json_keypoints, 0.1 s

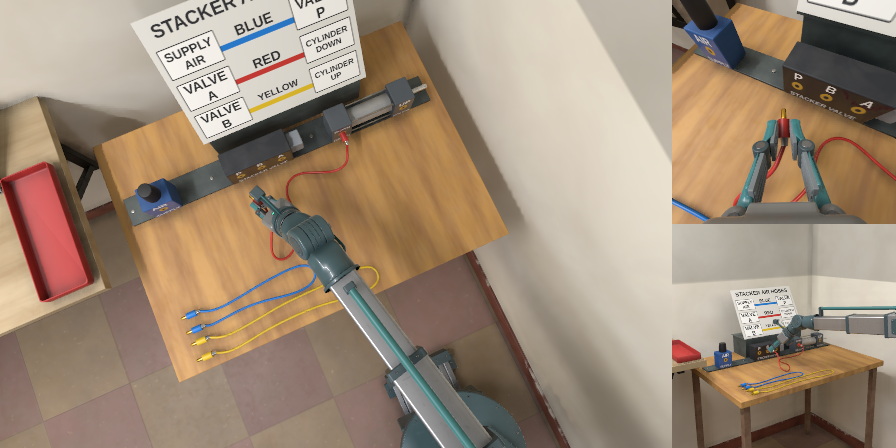R 953 251 92, 63 34 -70, 47 -88 0, 14. Base. Camera 693 171 1090, 14 -6 -99, -41 -91 0
{"arm": {"points": [877.4, 210.9, 175.7, 945.3, 266.6, 92.1, 961.4, 236.4, 92.0]}, "base": [0.0, 0.0, 0.000]}

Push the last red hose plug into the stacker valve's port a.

{"arm": {"points": [875.9, 170.5, 175.7, 955.8, 204.0, 92.1, 961.3, 184.8, 92.0]}, "base": [-0.1, 0.0, 0.000]}
